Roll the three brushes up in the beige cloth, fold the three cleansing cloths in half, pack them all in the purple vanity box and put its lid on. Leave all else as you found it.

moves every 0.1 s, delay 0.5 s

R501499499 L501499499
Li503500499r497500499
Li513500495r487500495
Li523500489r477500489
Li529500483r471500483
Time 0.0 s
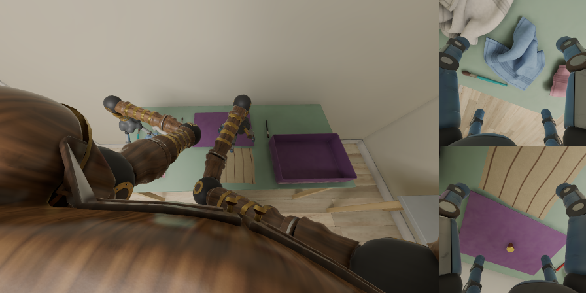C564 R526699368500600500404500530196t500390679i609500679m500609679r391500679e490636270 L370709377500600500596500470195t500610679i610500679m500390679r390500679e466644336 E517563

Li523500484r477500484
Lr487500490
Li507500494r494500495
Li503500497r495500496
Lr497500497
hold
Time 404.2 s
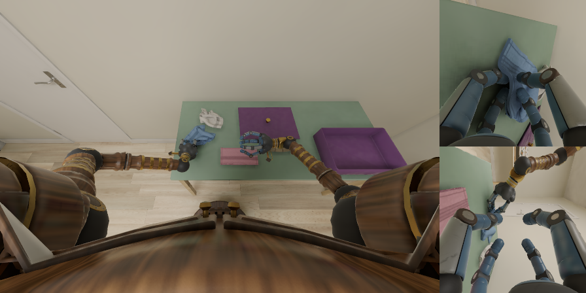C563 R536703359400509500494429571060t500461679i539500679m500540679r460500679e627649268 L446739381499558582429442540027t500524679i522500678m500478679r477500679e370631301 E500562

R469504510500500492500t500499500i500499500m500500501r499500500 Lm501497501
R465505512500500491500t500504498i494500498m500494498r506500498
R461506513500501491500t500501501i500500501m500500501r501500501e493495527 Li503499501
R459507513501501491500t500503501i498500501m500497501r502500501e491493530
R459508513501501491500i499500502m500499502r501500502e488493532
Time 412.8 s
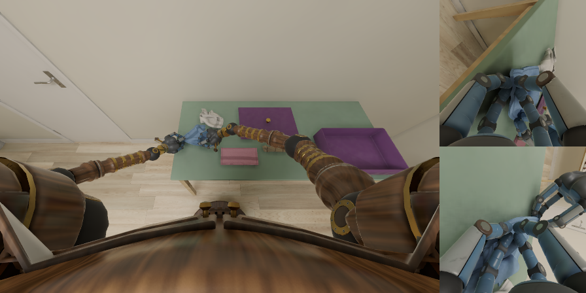C563 R465738383421562500456444570009t500486679i514500678m500514679r488500678e585640321 L429740391541558571459443571007t500515676i512499675m503488675r488503675e355628279 E500562

Lt500499499i498501499m498502499r502497499
Lt500499500i500501500m498501500r500497500
Lt500500501i501501501m498500500r499498501
Li502501501m498500500r499498501
Lm499500500
Li501501501
R501499499 Lt500499499i499501500m499502499r502499499
R501497499 Lt500496497i494500497m499507497r506499497
R502494499t500498500i502500501m500502500r496500501 Lt500493496i489500494m499512494r511499494
R503490499500500501500t500497500i503500501m500503500 Lt500487493i482500489m499520489r519499489
R504487499500500502500r496500501 Lt500484490i477501485m498524484r523498484
R505485499t500499500 Lr523497485
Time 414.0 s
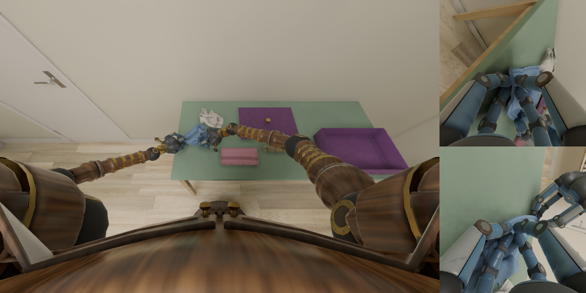C563 R465738383421562500456444570009t500486679i514500678m500514679r488500678e585640321 L429740391541558571459443571012t500516678i515500677m501484678r485501677e356628279 E500562

R506484499500500502500t500499500i502500500m500502500r498500500 Lt500485490i477501485
R506484498
R507486497499500502500t500498500i503500500m500503500r497500500 Lm497523484
R508487496500500503500t500498500i502500500 L502497499
R511489496500500504500t500497500i502500500r497500500e510501494 L504495500499499501500
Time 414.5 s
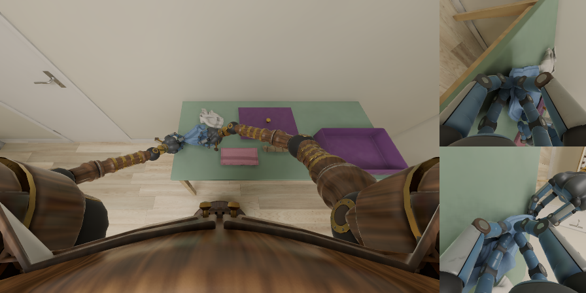C563 R466734383420561500457443570014t500483679i516500679m500516679r484500679e588639321 L429740391541558571459443571005t500513676i512499676m503488676r489504675e356628279 E500562

R514490494500499504500i502500500m500502500r498500500e511503491 L506491501498498501500
R517491494500499504500t500497500i503500500m500503500r497500500e513507487 L506489502498497501500
R518492492500500505500i503500500e514509483 L507487502498497501500
R520492491500500505500t500497500i503500500m500503500r497500500e514508482 L508484502498497501500
R521491490500500505500i503500500e513509481 L509483502497497502500
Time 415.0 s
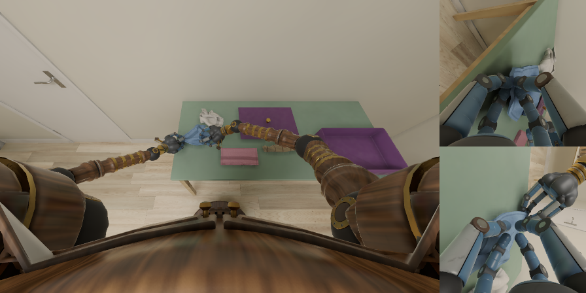C563 R470727382418558500459442570019t500481679i519500679m500519679r481500679e595638319 L429739391540558571458443571005t500513677i512499676m503488676r490504675e355627279 E500562

R521492491500500506500t500497500i503500500m500503500r497500500e513509481 L510483501497496502500
R520493491499499506500r497500500e510509482 L510481501497496502500e504478525
R519493491499499505500t500497500i503500500m500503500r497500500e508509482 L510481501497497502500e503482518
R517492492500500505500m500503500r497500500e507507484 L509481500497497501500e504482517
R514493492500500505500t500497500i503500500m500503500r497500500 L509481499497496501500e504483516
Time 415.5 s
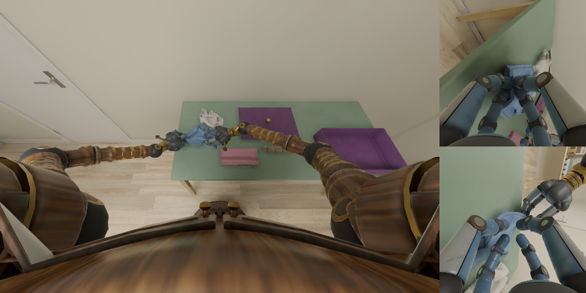C563 R479722378414551500464439570026t500477679i523500679m500523679r478500679e604640311 L432733392536561571456445570005t500513676i512499676m503488676r490503675e354615294 E500562

R512494493500499505500m500503500 L509482498496497501500
R511493493500499505500t500497500i503500500m500503500r497500500 L508482497495497500500
R510493493500500504500 L507481498494497499500e504476517
R508493492500500504500t500497500i503500500m500503500r497500500 L508480498493497499500e502477513
R508493492500500505500 L508479497492497499500e505474516
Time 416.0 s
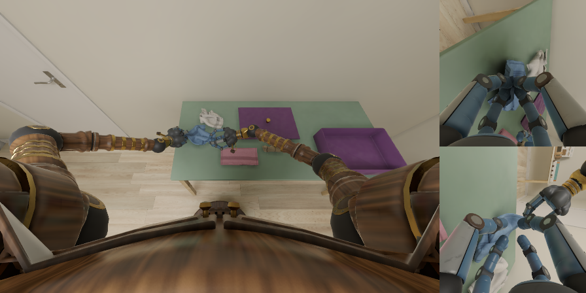C563 R488718374409542500470436571034t500473679i526500679m500526679r474500678e612644300 L437724393529566569452448570005t500513676i512499676m503488676r490503675e355602306 E500562

R508493491500500505500t500498500i503500500m500503500r497500500 L508478497492497499500
R508493491500500505500i502500500 L508478498493497499500
R508493491500499505500t500498500i503500500m500502500r498500500 L508478498493497499500
R507494492500499504500i502500500 L508477497492496499500
R506494492500500504500t500497500i502500500m500502500r498500500 L508477497492496499500e514468518
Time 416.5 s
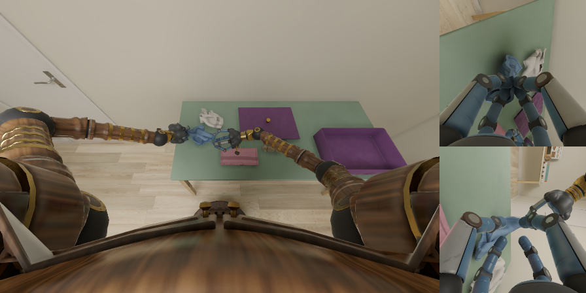C563 R493714370406535500475434571041t500469679i530500679m500530679r470500678e615647293 L441714392526573563448456573005t500513676i512499676m503488676r490503675e356590313 E500562

R505495492500500504500t500498500 L508478497492497499500e513469515
R505495492500500504500t500498500i502500500m500503500r497500500 L508477497492497499500i477501484
R504495493500500504500i502500500 L508477498493497499500e514468513
R504496493500499504500t500498500i503500500m500503500r497500500 L508478497493497499500t500485491e510475508
R503496494500499504500 L508478497492497499500e510477507
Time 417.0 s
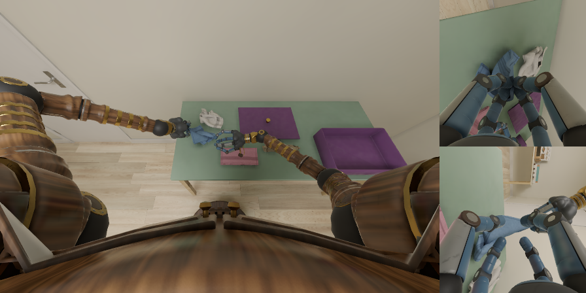C563 R497711366404527500481432570047t500467679i533500679m500533679r467500678e616650285 L445702390523581554442467574005t500513676i512499676m503488676r490503675e360573322 E500562

R502497496500500503500 L508479497493497499500e509477506
R501498496500500502500 L507480496493498498500e511476506
R502498496500500502500t500499500i501500500 L506478495494499498500e508475503
R502497496 L506477494494500497500e505478500
R501498496500500501500 L506477491494500497500e500480496
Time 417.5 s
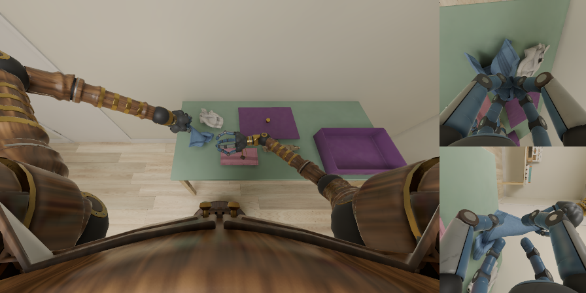C563 R499708363402520500486430570053t500464679i536500679m500536679r464500678e616653280 L448691389522587544436479574005t500513676i512499676m503488676r490503675e365557328 E500562

R501498497500500501500 L506476490494500496500e500481495
R501498497500500502500 L506476489493500496500e500482495
R501498497 L506476488493501497500e496486493
R501498497500500501500t500499500m500501500r499500500 L506476486494501497500e492490490
R501498496500500501500 L505476485494500497500e489494488
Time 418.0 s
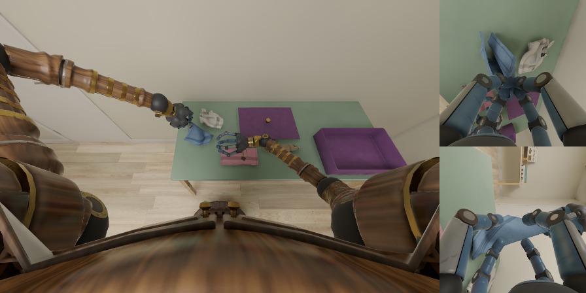C563 R500707361401516500489430571055t500462679i538500679m500537679r463500678e615654277 L452679386524591534434490574005t500512676i512499676m503488676r490503675e367545328 E500562

L505476485494500496500e489498488
R500498497500500501500 L505476485494500496500e491496489
R500498497500500502500i501500500m500501500r499500500 L504477485494500497500
R501499497 L505478485494500497500
R502499498500500501500 L505479486494500497500
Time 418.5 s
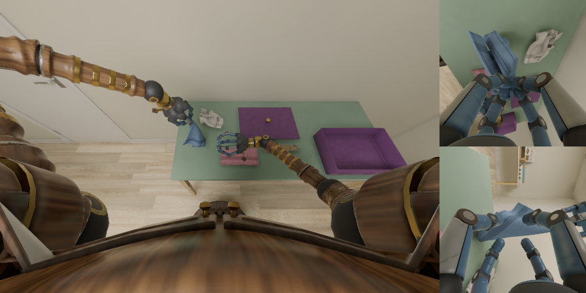C563 R500706360401514500490430571056t500462679i538500679m500538679r462500678e615655276 L455666380530593523434502575005t500512676i512499676m503488676r490502675e364537323 E500562

R501499498 L504481487494501497500
R500499498500500501500 L503483487494501497500e493501493
R500498498 L503484488495500497500i476501484e495500494
R501498498500500501500t500499500i501500500m500501500r499500500 L502486489495500497500e494503494
L502488491495500497500
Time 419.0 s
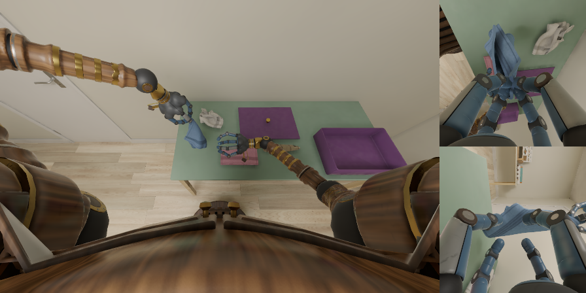C563 R501706359401511500492430571058t500461679i539500679m500539679r461500679e615655274 L458654372535593514434514573005t500512676i512499676m504488676r490502675e359532316 E500562

R501500498 L502491492496500498500
R501500498500500501500 L502494495497500498500
L501496496497500498500
R500499499
hold
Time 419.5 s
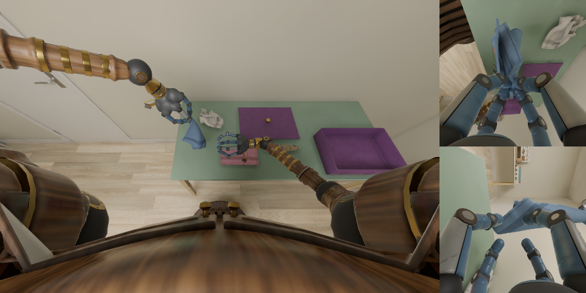C563 R501705359400510500493430571059t500461679i539500679m500539679r461500679e614656274 L459645366540592505435525572005t500512676i512499676m504488676r490502675e355530311 E500562

L501499499499500500500
hold
hold
hold
hold
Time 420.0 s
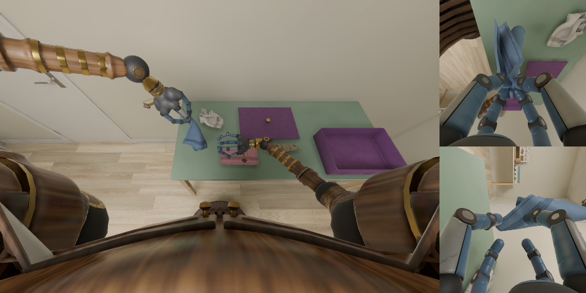C563 R501706359400509500494430571060t500461679i540500679m500540679r460500679e614656273 L460643364542591500436530570005t500512676i512499676m504488677r490502675e353533309 E500562

hold
R501499498
hold
hold
R501499499
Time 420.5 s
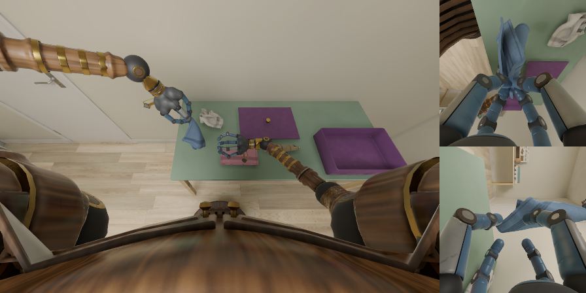C563 R501706358400509500494430571060t500461679i540500679m500540679r460500679e614656273 L460643364542591500436530570005t500512676i512499676m504488677r490502675e353533310 E500562

hold
hold
hold
hold
hold
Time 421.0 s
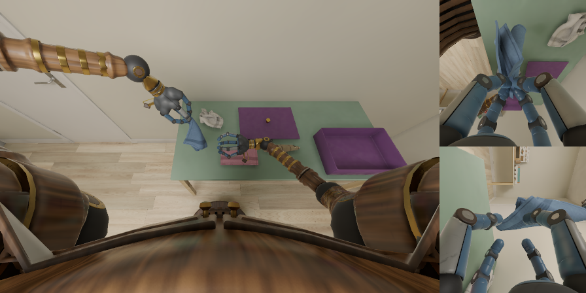C563 R501705358400509500494430571060t500461679i540500679m500540679r460500679e614656273 L460643364542591500436530570005t500512676i512499676m504488677r490502675e353533310 E500562

hold
hold
hold
hold
hold
